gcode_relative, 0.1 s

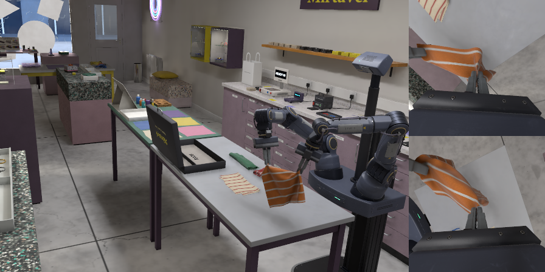R 605 -2 1102, -2 27 -96, 95 -29 -10, 2. L 523 140 1103, 24 -18 -95, -62 73 -29, 4. Base. Camera 1660 1432 1774, -43 -85 -30, -90 43 4

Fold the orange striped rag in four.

T1 G91 G1 X-4.1 Y-2.5 Z-6.8 A0.0 B0.0 C0.0 S3.0
T2 G91 G1 X-3.1 Y-1.9 Z-6.8 A0.0 B0.0 C0.0 S3.7
